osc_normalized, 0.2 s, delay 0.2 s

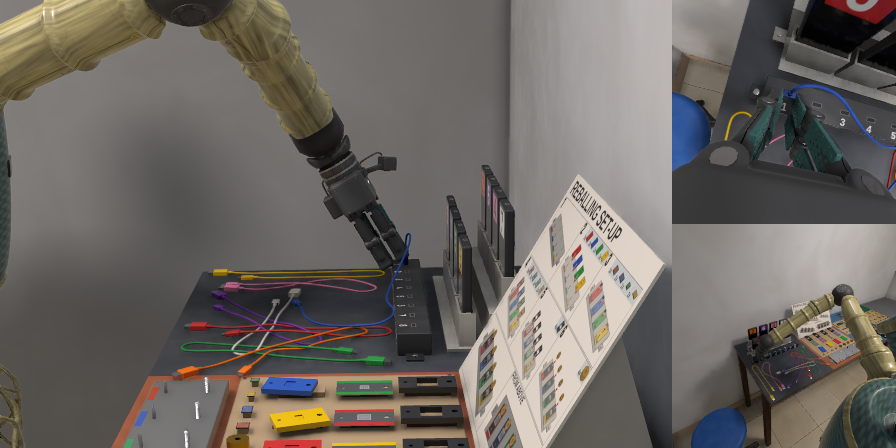R 784 -212 53, 47 -14 -87, -28 -96 0, 15. Base. Camera 285 -1889 521, 23 94 -23, 97 -24 -3

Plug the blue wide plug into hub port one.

[0.004, 0.003, 0.051, 0.000, 0.000, 0.000, 0.99, 0.000, 0.000, 0.000]
